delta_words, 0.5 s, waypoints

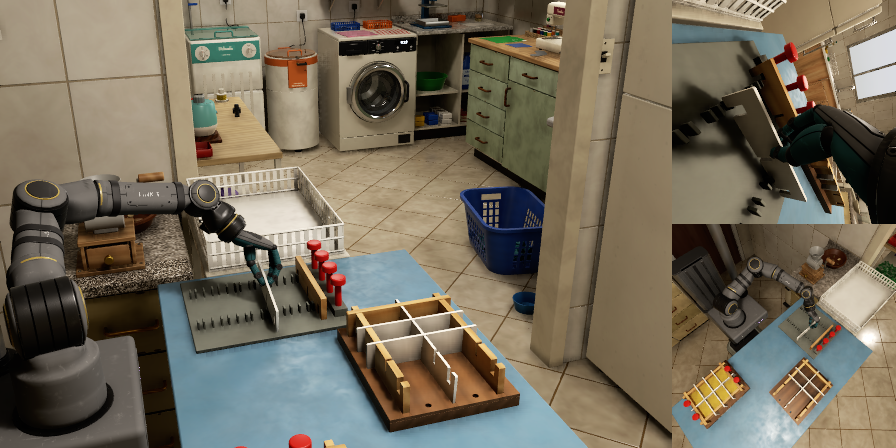R -159 689 1339, 13 94 -32, 95 -3 30, 1, tips 13 33 105, 20 47 105, 5 47 106. Base. Camera 752, -1 39 92, 100 2 0

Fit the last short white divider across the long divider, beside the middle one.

R right 30 up 90 near 30 ccw 7 close 1t501508497i499497499m500495498 B500500500
